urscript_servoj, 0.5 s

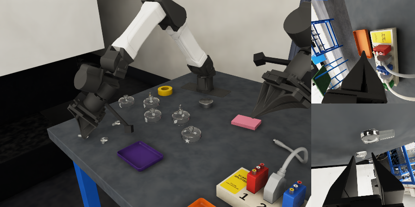R joints -6 36 89 23 122 41, 559 -419 837, 40 -58 -71, 83 56 1, 34. L joints 22 6 99 31 87 74, 465 77 996, 62 -31 -72, -53 52 -67, 0. Camera 1016 305 1306, -66 -61 -43, -64 76 -9
servoj([-0.1030, 0.6216, 1.5486, 0.3991, 2.1350, 0.7107]) # right
rq_move(139) # right
servoj([0.3924, 0.1080, 1.7348, 0.5359, 1.5201, 1.2924]) # left
rq_move(255) # left

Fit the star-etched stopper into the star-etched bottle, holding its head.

servoj([-0.1029, 0.6266, 1.5505, 0.3934, 2.1324, 0.7107]) # right
rq_move(170) # right
